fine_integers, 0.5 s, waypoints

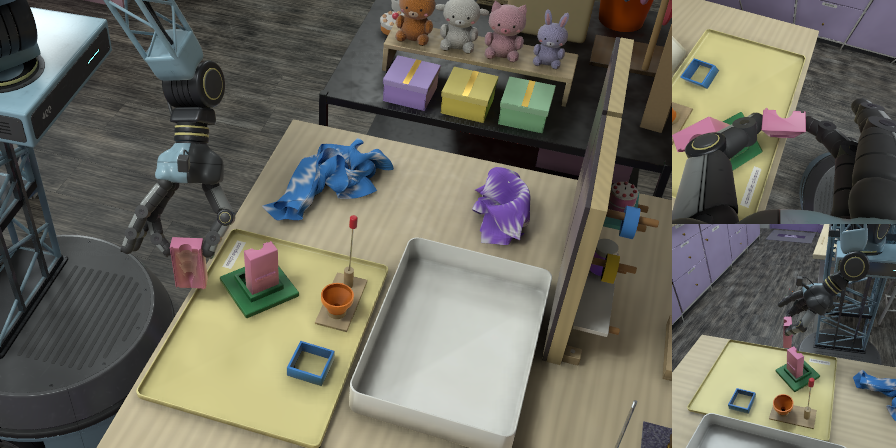R 534 -263 914, 14 -66 -74, -98 -21 0, 48, tips 0 -37 176, 30 97 176, 0 34 178, -30 100 175. Base. Camera 1040 -1297 2029, -17 71 -69, 97 25 2
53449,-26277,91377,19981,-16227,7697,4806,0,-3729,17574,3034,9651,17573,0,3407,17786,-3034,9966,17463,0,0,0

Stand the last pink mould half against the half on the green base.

57686,-21428,92220,23302,-12710,8868,3366,0,-2182,17199,3034,9451,17673,0,1114,17167,-3034,9561,17584,4,0,0
